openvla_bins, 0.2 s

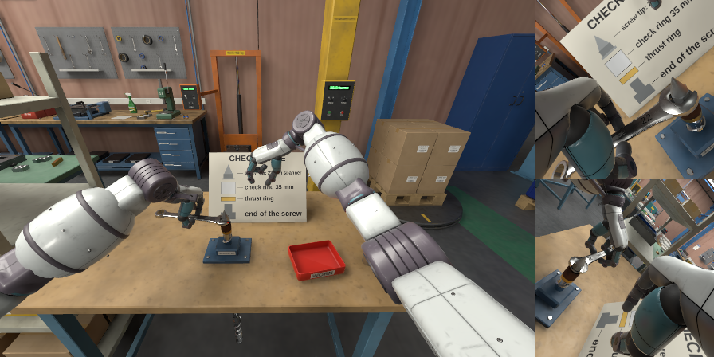R -27 7 775, -21 77 60, -98 -13 -17, 21, tips 21 29 153, 23 87 154, 8 54 93. L -251 142 720, -6 87 50, -14 49 -86, 6, tips 25 -40 133, 27 -77 135, 9 -55 79. Base. Camera 594, 0 -88 -47

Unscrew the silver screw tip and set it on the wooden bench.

128 128 128 128 128 128 45 128 128 128 128 128 128 128 128 128 126 128 128 128 128 128 0 128 128 128 128 128 128 128 128 128 128 128 128
